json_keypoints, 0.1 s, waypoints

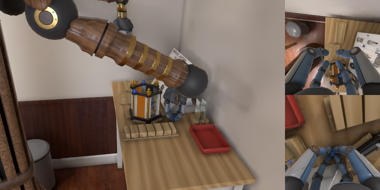R 706 -114 19, 0 0 -100, -4 100 0, 15, tips 0 -17 179, 17 0 179, 0 17 179, -18 1 178. L 677 346 301, 0 -1 -100, 92 40 0, 39, tips 0 29 179, 29 0 179, 0 -29 179, -29 0 178. Camera -122 -893 694, 55 71 -44, 80 -60 3
{"right": {"points": [706.4, -113.6, 138.5, 707.1, -130.8, 18.5, 705.8, -96.4, 18.5], "thumb": [0.0, -16.7, 178.8], "index": [16.6, -0.2, 178.6], "middle": [0.0, 17.4, 179.1], "ring": [-17.8, 0.6, 178.2]}, "left": {"points": [677.0, 347.0, 420.6, 704.6, 358.1, 300.6, 650.3, 334.4, 300.6], "thumb": [0.0, 29.4, 178.6], "index": [29.4, -0.5, 178.6], "middle": [0.0, -29.5, 178.6], "ring": [-29.2, 0.4, 178.5]}}

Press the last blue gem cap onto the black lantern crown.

{"right": {"points": [705.7, -113.4, 152.9, 706.2, -123.5, 32.9, 705.4, -103.3, 32.9], "thumb": [0.0, -8.7, 175.0], "index": [4.3, -0.2, 171.5], "middle": [-0.2, 3.0, 171.5], "ring": [-5.7, 0.4, 171.2]}, "left": {"points": [676.8, 346.2, 421.0, 704.3, 357.4, 301.0, 650.2, 333.8, 300.9], "thumb": [0.0, 29.5, 178.1], "index": [29.7, -0.5, 178.2], "middle": [-0.6, -29.2, 178.3], "ring": [-29.9, 0.3, 178.2]}}
